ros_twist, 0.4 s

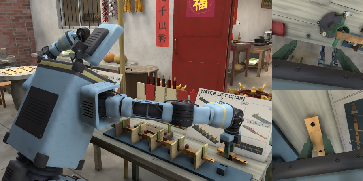R 485 -677 8, 0 0 -100, 98 -18 0, 27. L 389 270 368, 0 0 -100, 0 -100 0, 110. Base. Camera -585 -997 648, 73 62 -29, 64 -76 -2

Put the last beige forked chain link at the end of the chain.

right_twist: {linear: {x: -0.024, y: -0.010, z: 0.133}, angular: {x: 0.00, y: 0.00, z: 0.05}}
right_gripper: {position: 0.000}
left_twist: {linear: {x: 0.000, y: 0.000, z: 0.000}, angular: {x: 0.00, y: 0.00, z: 0.00}}
left_gripper: {position: 0.110}
cmd_vel: {linear: {x: 0.000, y: 0.000}, angular: {z: 0.000}}
